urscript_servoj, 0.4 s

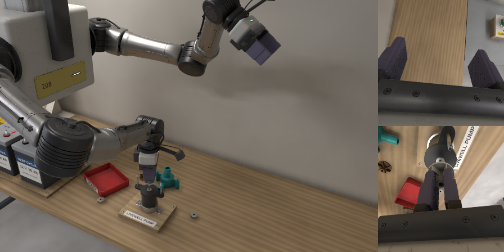R joints 79 15 -108 105 74 -73 -112, 408 11 164, 0 0 -100, 43 -90 0, 12. L joints 79 16 -41 86 27 -95 38, 699 130 593, 82 0 -57, 0 -100 0, 94. Torso joints 463. Base. Camera 865 -691 808, -37 80 -48, 89 44 5
servoj([1.3736, 0.2546, -1.8819, 1.8255, 1.2862, -1.2759, -1.9478]) # right
rq_move(222) # right
servoj([1.3776, 0.2825, -0.7178, 1.5061, 0.4784, -1.6494, 0.6622]) # left
rq_move(0) # left
set_torso([0.463])
set_base([0.000, 0.000, 0.0000])

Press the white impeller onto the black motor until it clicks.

servoj([1.3465, 0.2474, -1.8965, 1.8059, 1.2587, -1.2587, -1.9482]) # right
rq_move(255) # right
